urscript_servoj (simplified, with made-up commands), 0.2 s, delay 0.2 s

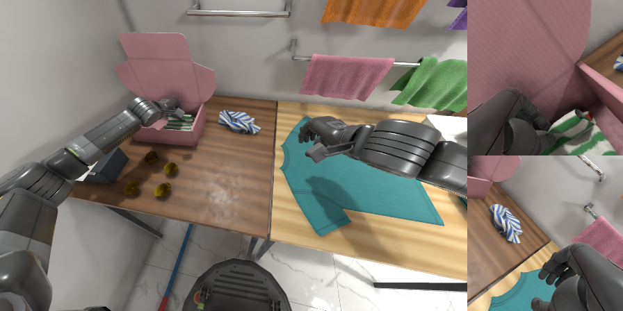R joints 87 56 -72 133 45 -73 63, 488 -141 901, 25 8 -97, 93 27 26, 27, tips 15 25 124, 21 68 125, 4 68 125, -12 68 121, -27 70 109. L joints 69 51 -60 83 36 -42 42, 700 336 800, 36 0 -93, -93 -1 -36, 0, tips 14 -38 125, 18 -52 126, 6 -45 63, -10 -43 56, -22 -42 51. Torso joints 177. Base. Head 8 42. Camera 161 12 1251, 61 10 -79, 14 -99 -2
right: servoj([1.5272, 0.9756, -1.2636, 2.3252, 0.7787, -1.2811, 1.0943])
right: rq_move(183)
right: set_thumb([0.015, 0.025, 0.124])
right: set_index([0.021, 0.068, 0.125])
right: set_middle([0.004, 0.068, 0.125])
right: set_ring([-0.012, 0.068, 0.121])
right: set_little([-0.027, 0.070, 0.109])
left: servoj([1.1981, 0.8919, -1.0496, 1.4460, 0.6283, -0.7405, 0.7367])
left: rq_move(255)
left: set_thumb([0.014, -0.038, 0.125])
left: set_index([0.018, -0.052, 0.126])
left: set_middle([0.006, -0.045, 0.063])
left: set_ring([-0.010, -0.043, 0.056])
left: set_little([-0.022, -0.042, 0.051])
set_torso([0.177])
set_base([0.000, 0.000, 0.0000])
set_head([0.1403, 0.7354])

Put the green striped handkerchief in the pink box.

right: set_thumb([0.015, 0.026, 0.124])
right: set_little([-0.028, 0.070, 0.109])
left: servoj([1.1276, 0.8919, -1.0062, 1.4644, 0.4703, -0.6578, 0.8327])
left: rq_move(254)
left: set_thumb([0.017, -0.051, 0.121])
left: set_index([0.019, -0.041, 0.122])
left: set_middle([0.006, -0.044, 0.063])
left: set_ring([-0.011, -0.043, 0.056])
left: set_little([-0.021, -0.041, 0.051])
set_base([0.000, 0.000, -0.0001])
